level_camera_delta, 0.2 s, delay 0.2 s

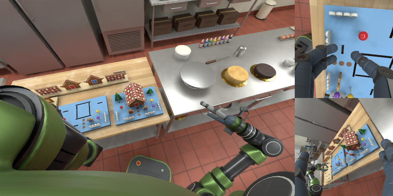R 285 526 254, -57 36 74, 60 80 7, 126, tips 0 -75 146, 12 74 147, -12 74 147. L -590 805 304, -3 99 -10, -28 9 96, 24, tips 0 22 146, 12 -20 146, -12 -20 147. Base. Camera 1795, 0 86 51, 100 0 0

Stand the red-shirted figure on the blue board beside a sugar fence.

R499500500500500500500t500500500 L424496482500502504501t500500500i500500500m500499500 B500500500
